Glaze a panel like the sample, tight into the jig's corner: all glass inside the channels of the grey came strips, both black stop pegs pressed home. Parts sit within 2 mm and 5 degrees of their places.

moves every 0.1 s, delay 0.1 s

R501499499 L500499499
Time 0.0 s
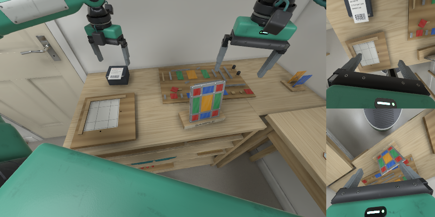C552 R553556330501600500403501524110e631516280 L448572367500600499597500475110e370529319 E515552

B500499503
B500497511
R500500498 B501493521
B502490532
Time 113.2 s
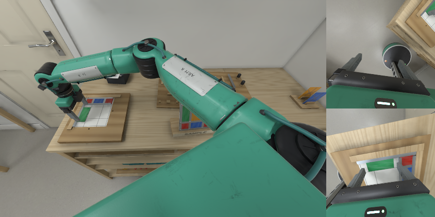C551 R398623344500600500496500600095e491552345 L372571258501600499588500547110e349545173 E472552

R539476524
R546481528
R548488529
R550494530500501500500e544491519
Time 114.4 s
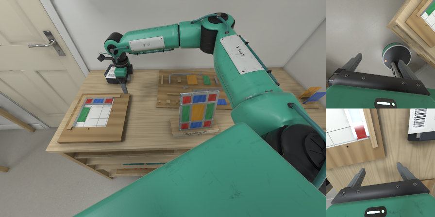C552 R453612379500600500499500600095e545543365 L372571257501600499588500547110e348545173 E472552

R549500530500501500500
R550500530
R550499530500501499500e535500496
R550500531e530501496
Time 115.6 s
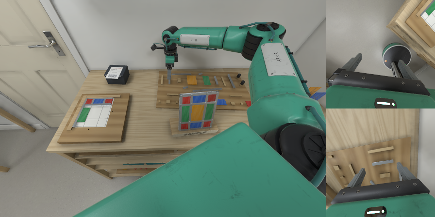C552 R507619414500600499502501600095e583548360 L372572257501600499588500547110e348545172 E472552

hold
hold
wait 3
R500499499
R499499499
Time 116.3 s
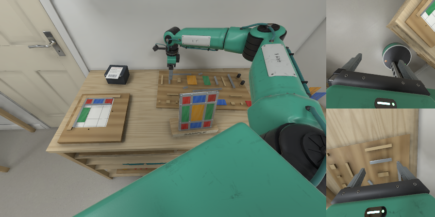C552 R509620415500600500502500600095e584548360 L372572257501600499588500547110e348545173 E472552

hold
hold
hold
R501508499501500500497
R501517500
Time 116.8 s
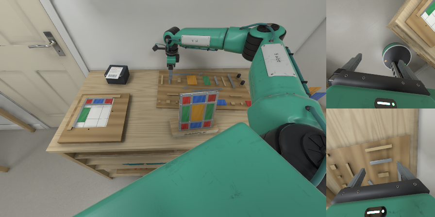C552 R509620415500600500502500600095e583548360 L372572257501600499588500547110e348545173 E472552

R502522500
R501520500
R501516499
R500511499500500500500
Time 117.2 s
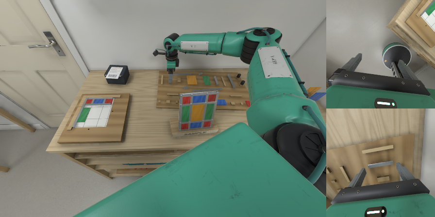C552 R509628416500600500502500600092e583552361 L372572257501600499588500547110e348545172 E472552

R500505499
R500501499
hold
hold
R501499499500500500482
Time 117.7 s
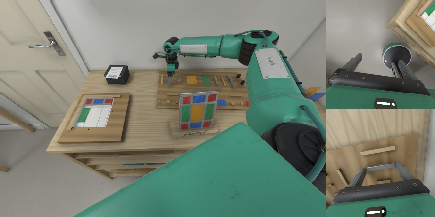C552 R509631415500600500502500600092e582553361 L372572257501600499588500547110e348545173 E472552

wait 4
R501499499500500500490
hold
hold
R500488499
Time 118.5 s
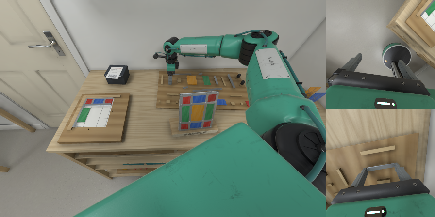C552 R509631415500600500502500600081e582553361 L372572257501600499588500547110e348545173 E472552

R499477499
R493471495
R485472489
R474472482
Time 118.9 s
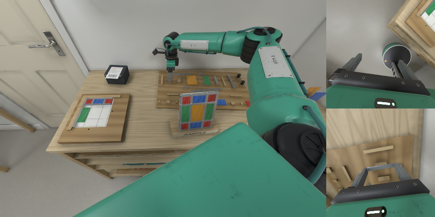C552 R508624415500600500502500600081e583550361 L372571257501600499588500547110e348545173 E472552

R466473475e483487504
R459479471500499500500e477487505
R456487469e472491506
R455495468e470497506
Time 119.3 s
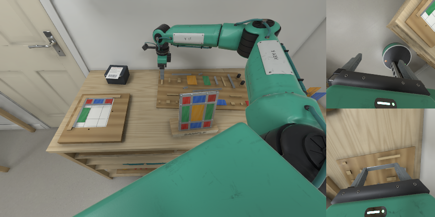C551 R492613404500600501501499600081e574544363 L372572257501600499588500547110e348545173 E472552

R454498468e466498506
R454500467500499501500e465498505
R454499468
R454499467
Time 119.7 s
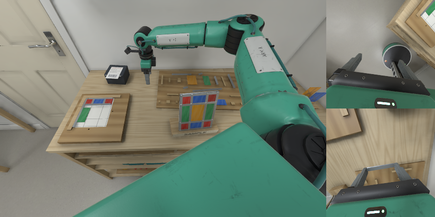C552 R475612392500600500501500600081e564543364 L372572257501600499588500547110e348545173 E472552

R454499467499499500500
R455499468
R455499468
R455499468e456498495
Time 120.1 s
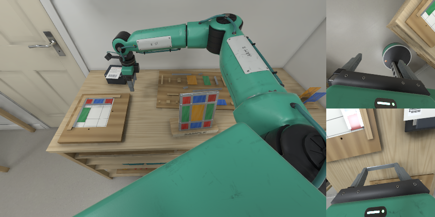C552 R453612377501600500500500600081e543543364 L372572257501600499588500547110e348545173 E472552

R455499468501499501500
R454498468
R455499468
R455501468
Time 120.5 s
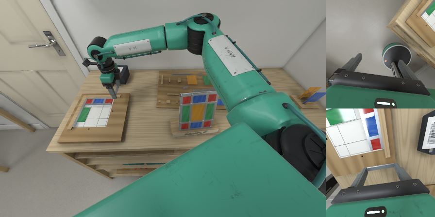C551 R436612365500600501499499600081e529542362 L372571257501600499588500547110e349545173 E472552

R456504468500499500500
R457511469
R461518472500499501500
R468522477
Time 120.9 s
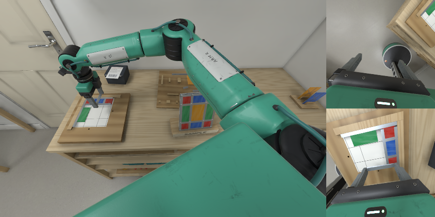C551 R417614352501600500498500600081e510545356 L372571257501600499588500547110e349545173 E472552

R476522482
R484516488500499501500
R491510492
R497504496
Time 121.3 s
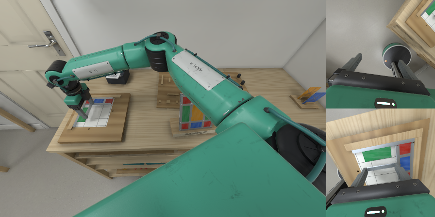C551 R406623344500600500497500600081e498551350 L372571257501600499588500547110e349545173 E472552

hold
hold
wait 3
R502499500
hold
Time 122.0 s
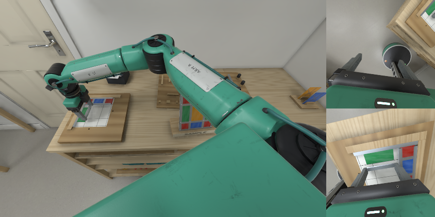C551 R405625343500600500497500600081e497552349 L372571257501600499588500547110e349545173 E472552

R502499500
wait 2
R502503499
R502507499
R502509500
R502508500
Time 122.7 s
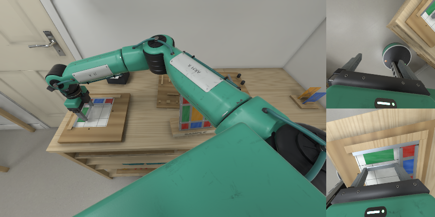C551 R405626343500600500497500600081e497553349 L372571257501600499588500547110e349545173 E472552

R501506500
R501505499
hold
hold
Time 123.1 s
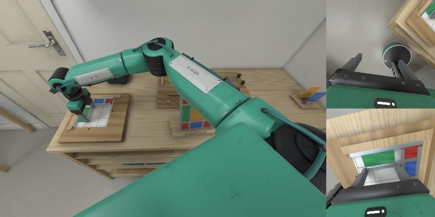C551 R405630343500600500497500600081e497555349 L372571257501600499588500547110e349545173 E472552

hold
R502500500499500500510
R502500500499500500506
R501500500500500500500
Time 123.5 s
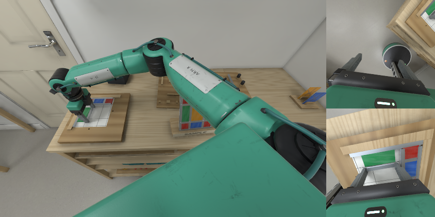C551 R405630343500600500497500600091e497555349 L372571258501600499588500547110e349545173 E472552

hold
hold
hold
hold
R502488500
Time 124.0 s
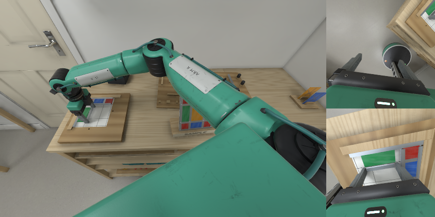C551 R405630343500600500497500600087e497555349 L372571257501600499588500547110e349545173 E472552

R504477501
R511472504
R520475508
R532475515e528482515
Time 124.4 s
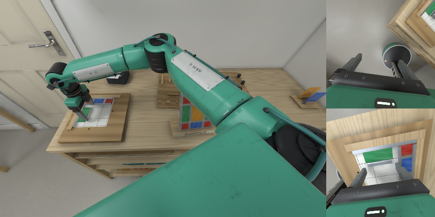C551 R407623344500600500497500600087e500551350 L372571257501600499588500547110e349545173 E472552

R541476520
R548480524500501500500
R551488524
R552494525
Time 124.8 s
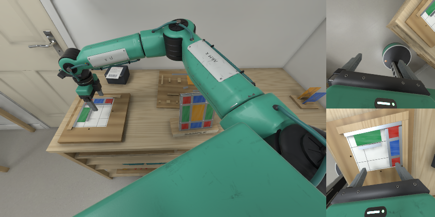C551 R422614352500600500497499600087e515544358 L372572257501600499588500547110e349545173 E472552

R552498525
R553499526
R553499526500501499500e548497507
R552499525e547496504
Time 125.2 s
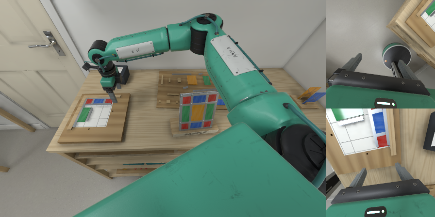C551 R446613364500600500498500600087e542542364 L372572257501600499588500547110e349545173 E472552

R552499525
R553500525
R553500525500501500500
R552499525
